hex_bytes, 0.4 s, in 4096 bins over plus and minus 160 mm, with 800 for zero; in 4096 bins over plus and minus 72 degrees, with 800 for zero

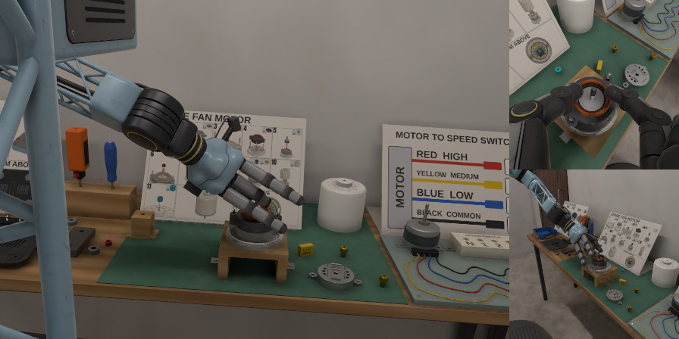R 20 341 843, 65 63 42, 58 -6 -81, 29, tips 0 -27 175, 30 125 157, 0 25 178, -30 124 157. Base. Camera 1285, 2 32 95, 100 -6 0

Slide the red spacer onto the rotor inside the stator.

8CC812757800800800CD5800800800800800800800800800800800800800800800
